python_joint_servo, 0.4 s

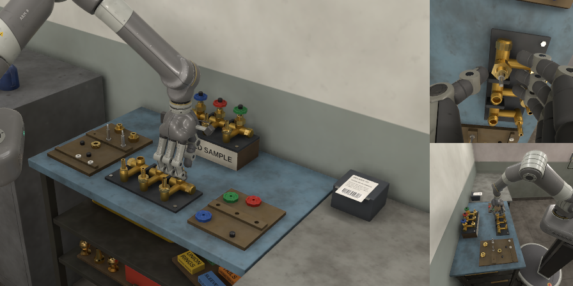R joints -51 52 -55 108 40 60 88, 576 84 89, 0 0 -100, -72 -69 0, 42, tips 0 -33 175, 30 31 178, 0 33 178, -30 31 177. Torso joints 810. Base. Camera 324 -1283 917, 22 85 -48, 97 -24 2
arm.servo_j([-0.892, 0.916, -0.957, 1.883, 0.692, 1.049, 1.528])
arm.gripper.move(0.042)
arm.move_thumb(0.000, -0.033, 0.175)
arm.move_index(0.030, 0.031, 0.178)
arm.move_middle(0.000, 0.033, 0.178)
arm.move_ring(-0.030, 0.031, 0.177)
torso.move(0.810)
base.move(0.000, 0.000, 0.000)

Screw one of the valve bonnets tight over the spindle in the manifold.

arm.servo_j([-0.756, 0.799, -0.754, 1.887, 0.539, 0.899, 0.841])
arm.move_thumb(0.000, -0.034, 0.175)
arm.move_index(0.030, 0.032, 0.178)
arm.move_middle(0.000, 0.032, 0.178)
arm.move_ring(-0.030, 0.031, 0.178)
